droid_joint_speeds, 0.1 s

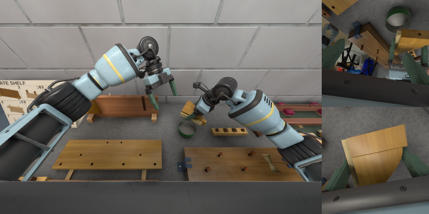R joints 66 39 -47 106 -114 86 -9, 512 -164 966, 23 36 -91, 86 -52 2, 91. L joints 97 9 -66 68 -77 100 107, 485 -23 1078, -36 -35 -86, 71 -71 0, 110. Torso joints 479. Base. Head 0 47. Camera 142 0 1400, 68 0 -73, 0 -100 0

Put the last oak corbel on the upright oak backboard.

[-0.06, -0.13, -0.04, 0.74, -0.37, 0.16, 1.07, 0.34, -0.05, 0.02, -0.02, 0.09, -0.02, -0.06, 0.04, 0.00, 0.000, 0.000, 0.000, 0.00, 0.00, 0.00]
